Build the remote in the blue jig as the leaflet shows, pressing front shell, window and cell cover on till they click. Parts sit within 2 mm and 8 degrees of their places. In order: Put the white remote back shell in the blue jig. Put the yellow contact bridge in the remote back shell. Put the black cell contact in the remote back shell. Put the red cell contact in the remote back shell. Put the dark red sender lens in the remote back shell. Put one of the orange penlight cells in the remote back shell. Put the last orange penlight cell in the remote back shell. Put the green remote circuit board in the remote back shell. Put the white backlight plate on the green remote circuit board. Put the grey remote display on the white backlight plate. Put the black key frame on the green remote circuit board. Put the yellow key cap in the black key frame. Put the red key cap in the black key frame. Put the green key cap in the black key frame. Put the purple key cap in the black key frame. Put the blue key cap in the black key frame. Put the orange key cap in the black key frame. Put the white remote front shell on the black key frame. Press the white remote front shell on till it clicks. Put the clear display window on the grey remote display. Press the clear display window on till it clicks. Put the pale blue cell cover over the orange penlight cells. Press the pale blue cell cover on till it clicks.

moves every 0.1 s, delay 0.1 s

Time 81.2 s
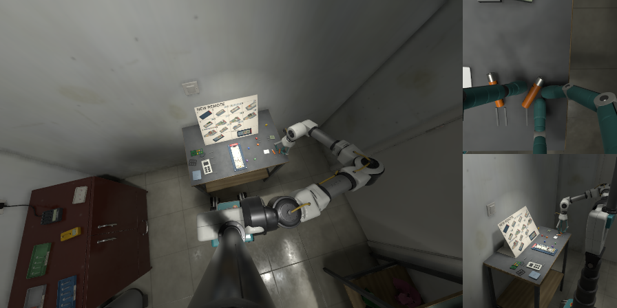C569 R592766360500600500596500472015t500476699i508504700m492504700e635655292

R498499499t500505500i495497500m505497500
R496499500t500505500
Rt500505500m504498500
Rt500505500
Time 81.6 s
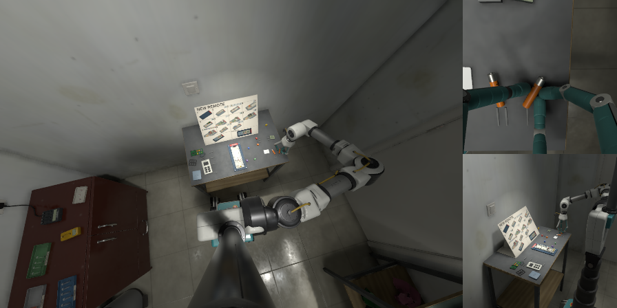C569 R592766360500600500596500472008t500481699i505503700m495503700e635655292

R498499499t500501500
Rt500503499i493496497m507495497
Rt500505498i490494496m509494496
Rt500506498m510494496
